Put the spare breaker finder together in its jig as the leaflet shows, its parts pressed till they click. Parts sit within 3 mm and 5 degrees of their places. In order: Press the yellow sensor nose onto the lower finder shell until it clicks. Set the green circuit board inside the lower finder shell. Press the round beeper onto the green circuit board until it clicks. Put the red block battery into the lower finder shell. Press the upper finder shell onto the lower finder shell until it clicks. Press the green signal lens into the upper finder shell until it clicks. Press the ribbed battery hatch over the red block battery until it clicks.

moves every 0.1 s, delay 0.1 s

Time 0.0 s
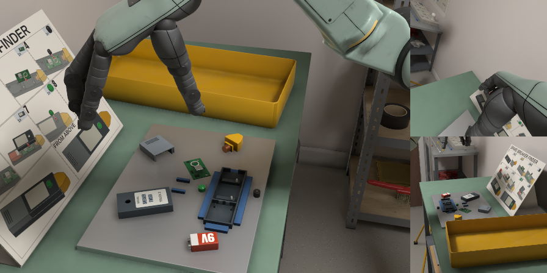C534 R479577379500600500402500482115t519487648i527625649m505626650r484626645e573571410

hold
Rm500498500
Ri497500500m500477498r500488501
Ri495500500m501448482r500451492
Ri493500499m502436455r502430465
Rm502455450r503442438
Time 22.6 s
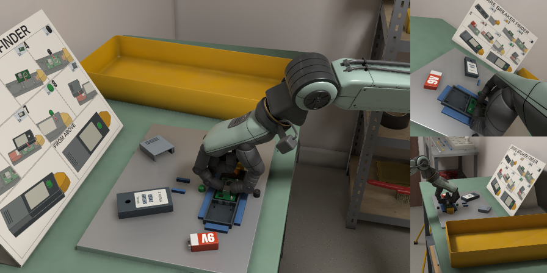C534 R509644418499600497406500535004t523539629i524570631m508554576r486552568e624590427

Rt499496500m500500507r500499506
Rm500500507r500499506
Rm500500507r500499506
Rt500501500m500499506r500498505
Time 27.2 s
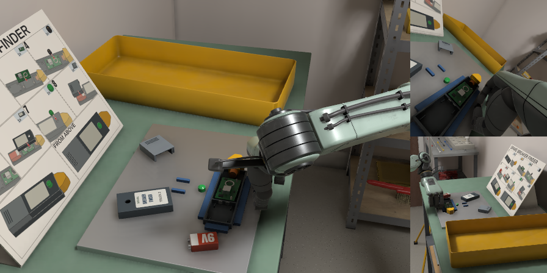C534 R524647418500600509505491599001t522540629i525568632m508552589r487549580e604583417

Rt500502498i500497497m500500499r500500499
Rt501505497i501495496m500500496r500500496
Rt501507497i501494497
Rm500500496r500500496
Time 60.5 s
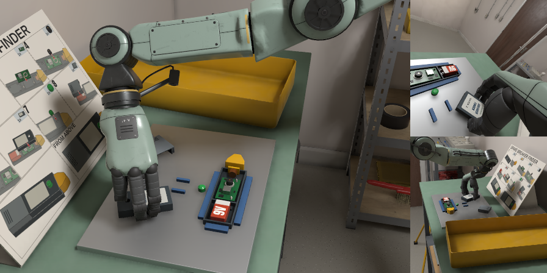C534 R472641410500600500520500402046t519521649i531586650m508587650r487549579e544562434

Rt505547483r500500496
Rt505547483i497476494m499477492r500500497
Rr500500497
Ri498476493r500501497
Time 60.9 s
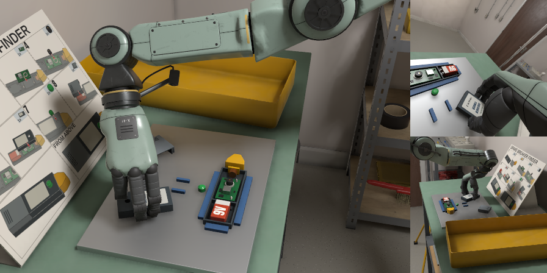C534 R472641410500600500520500402043t519525648i530587650m508587650r487549574e544562434

hold
R500499500r500501497
R501492500500502500500
R503486501500504500500r500501497
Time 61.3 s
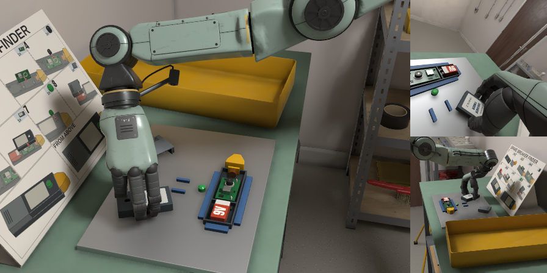C534 R472641410500600500519500402043t519524648i531586650m508587650r487550570e544562434

R507487502500508500500
R509492502499512500500
R510496503499515500500
R511497504500517500500
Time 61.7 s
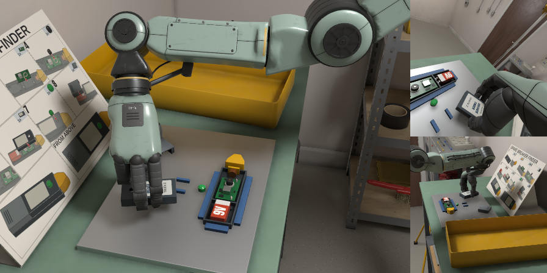C534 R475636411500600499505499400043t519524648i531586650m508587650r487551568e553573435

R513497504500520499500
R514497504500521499500
R515498505500522500500
R517498505500526500500
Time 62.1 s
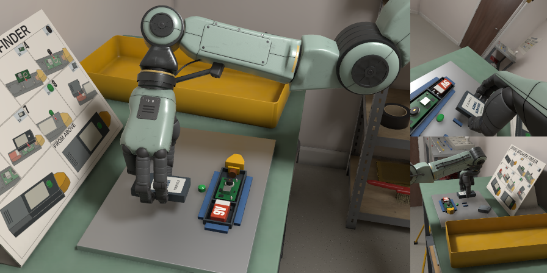C534 R481635413500600500475500403043t519524648i531586650m508587650r487551568e566587435

R519497506500528500500
R521497506500531500500
R523497507500535500500
R524497507500537499500
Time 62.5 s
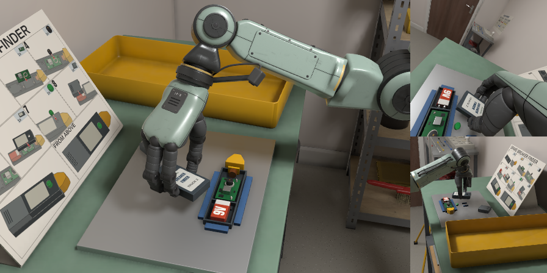C534 R488633415500600500440499420043t519524648i531586650m508587650r487551568e585599434

R525497507500537499500
R524498508500537500500
R523498508500537500500
R523499507500536500500
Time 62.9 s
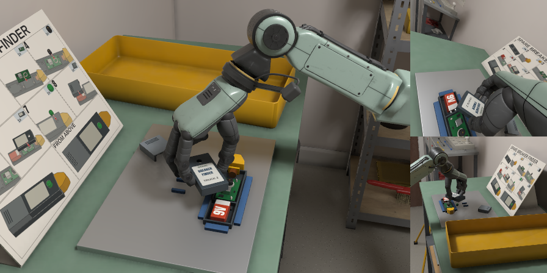C534 R500632419500600499404499472043t519524648i531586650m508587650r487551568e605606430

R522500507501534499500t506547483i497476493r500501499
R518502506501529499500
R512507504501520500500
R507510502501511499500
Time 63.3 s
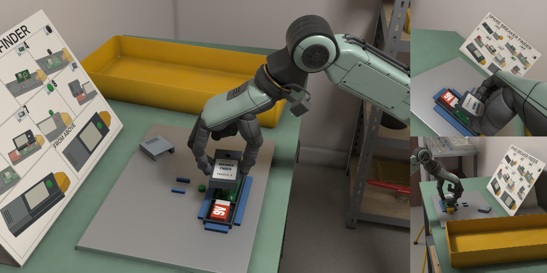C534 R509632422499600499402499519043t520524649i531587650m508587650r487552567e618609428

R502506501
R500503500
R500501500
R500500500500500500500
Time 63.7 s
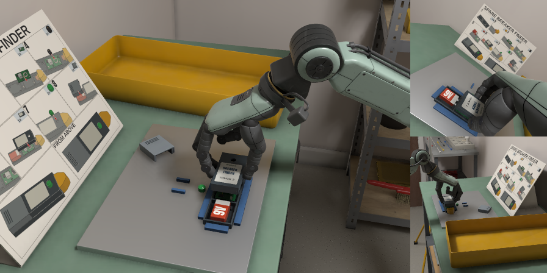C534 R510635422500600499403500525043t520524649i530587650m508587650r487552567e620609428

R500500500
R500503500
R500505500500499499500
R500506500
R499505501
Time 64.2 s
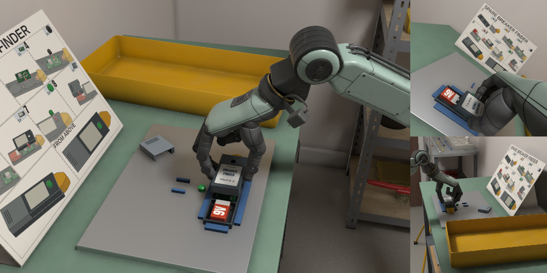C534 R510636422500600499403500524043t520524649i530587650m508587650r487552567e620609428

R500503502
R501502502
R501504501
R500506500
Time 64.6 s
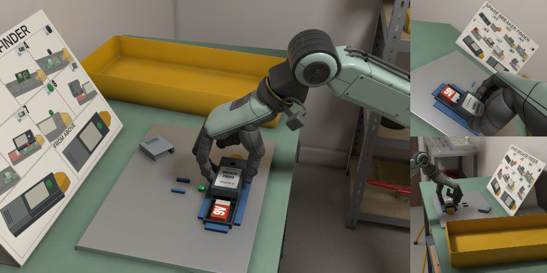C534 R510637423501600499403501524043t520524649i530587650m508587650r487552567e621609428

R500505500
R500503499
R500502499
hold
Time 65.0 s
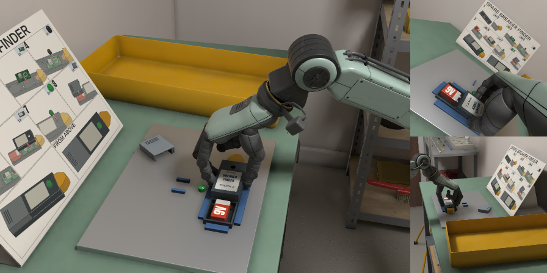C534 R510639423500600499403501524043t520524649i530587650m508587650r487552567e622609428

R500502500
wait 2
R500506500
R501510500500500499500
R502513500500500498500
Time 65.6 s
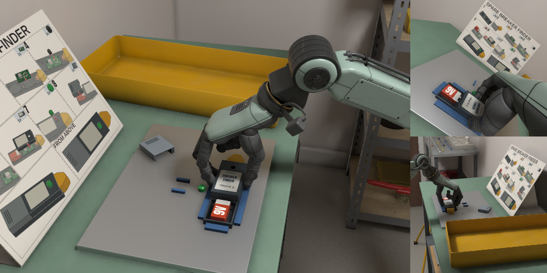C534 R510639423500600499403500524043t520524649i530586650m508586649r487552567e622609428

R502517500
R503520500500500497500
R504523501
R504522500
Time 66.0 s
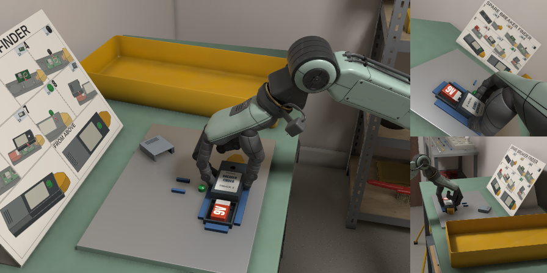C534 R510640423500600499403501524043t520524648i530586650m508586649r487552567e621609428

hold
hold
R503516500
R502510500500500498500
R501505500500500500500
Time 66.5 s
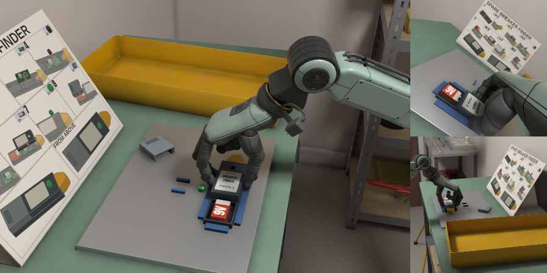C534 R510640423501600499403501524043t520524648i530586650m508586649r487552567e621609428

R501501500t503536489i498482496m499483495
R500500500500500500500t501513498i499494499m500494499
Rt500499500i500499500m500499500
Ri500501500m500500499
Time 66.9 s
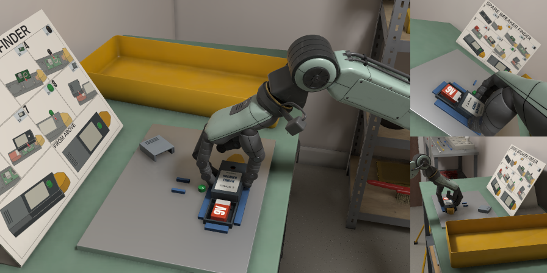C534 R510640423501600499403501524044t520524649i530587650m508587650r487552567e622609428

Rt500500499m500501500
Ri500501500m500501500
Rt500498500i500503500m500503500
Rt500494500i500507500m500507500r500499503
Rt500492500i500509500m500509500r500499506
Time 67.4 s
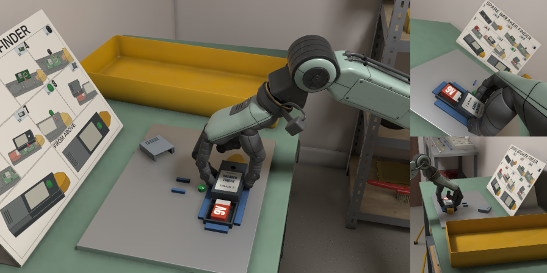C534 R510640423501600499403501524049t520521648i530589650m508589650r487552567e622609428

Rt500496500i500505500m500506500r500499506
Rm500501500r500499507
Rt500501500i500499500r500499506
R500499500r500498505
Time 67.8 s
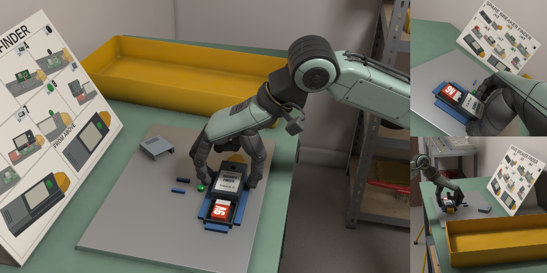C534 R510640423501600499403501524063t520515648i530597650m508597650r487550574e622609428

R500494500
R500488500
R500487500
R500489500
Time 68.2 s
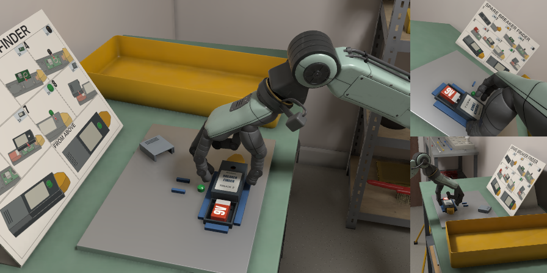C534 R510638423500600499403501524062t520515648i530596650m508596650r487548579e621609428

R501493500
hold
R500500500
hold
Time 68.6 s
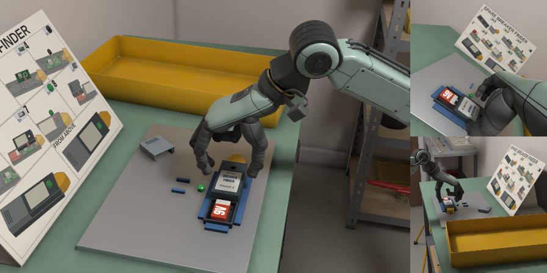C534 R510634423500600499403501524062t520515648i530596650m508596650r487548579e620609428

hold
Rt499498501i499504501m500495498
Rt499489502i496514502m498479487
Rt500479501i494523500m499464466
Rt500476498i493522497m500465451
Ri493514496m502482460
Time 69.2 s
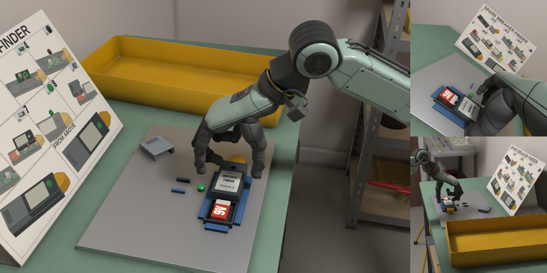C534 R510634423501600499403501524069t519504650i527611652m505572633r487548579e620609428

Rt500492498m501494477
Rm500498490
hold
hold
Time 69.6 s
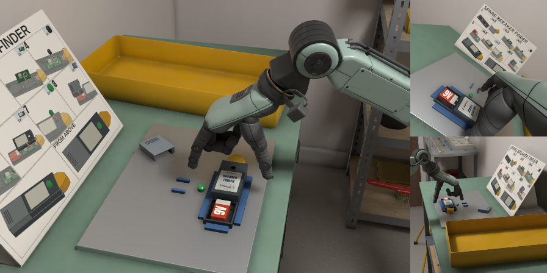C534 R510634423501600499403501524083t519487647i520625648m508553592r487548579e620609428

R499500500500498500500t500505501i500493502
R499499500500495500500t500509501i500488502
R498499500500493501500t500511501i500486502
R497498499500490501500t500511500i500488500
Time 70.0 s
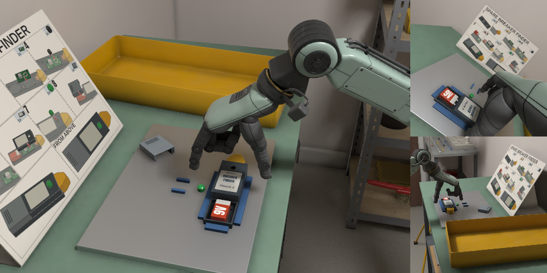C534 R510634423501600499402501520074t519492649i520618650m508552590r487548579e619609428

R496498499500486501500t500510500i500489500
R494497499500484501500t500510500i500490496
R494497500500482501500t500509498i500490491
R494497500500480501500t500510492i501490486
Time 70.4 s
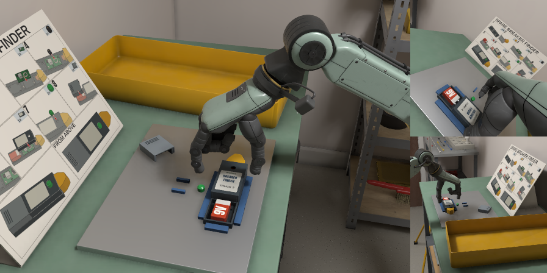C534 R508633422499600499400500504055t520504649i520604650m508552590r487548579e618609428

R494498499499479502500t501511485i502491485
R494498499499479502500t502510483i502491490
R494498499500480501500t502508488i502491496
R493499499500480501500t501508494i501490499
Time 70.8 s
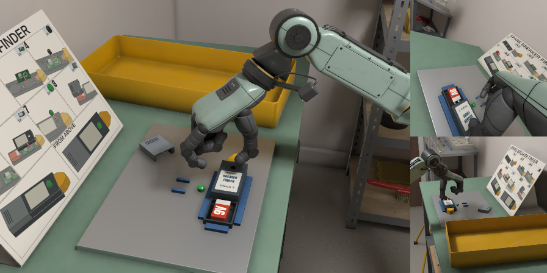C534 R506632422498600498404497474033t521519638i521590633m508552590r487548579e613608430

R493499499499479501500t501509498i501494500
R494499499499479501500t500508500i500495500
R494499500499479501500t500506500i500497500
R493499500499479501500t500501500
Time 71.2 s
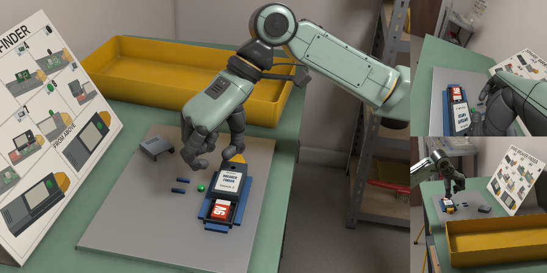C534 R502631421496600497419495441016t522530629i523579631m508552590r487548579e605606432

R493499499499480501500t500501500
R493499499499480501500t500502500
R494499499499481500500t500501499i500498499
R495499499499483500500t500504498i501494498m500501497r500500498
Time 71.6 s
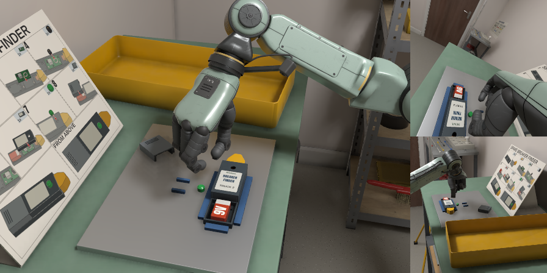C534 R499631421496600495442493419012t522534629i523577631m508552589r487548579e595603436

R495501500499485500500t500500499i500499500m500501500r500500501
R496502500499488500500t500501501i500502501r500500501
R497504500499490500500t500500501m500500502
R498508499499492500500i500501500
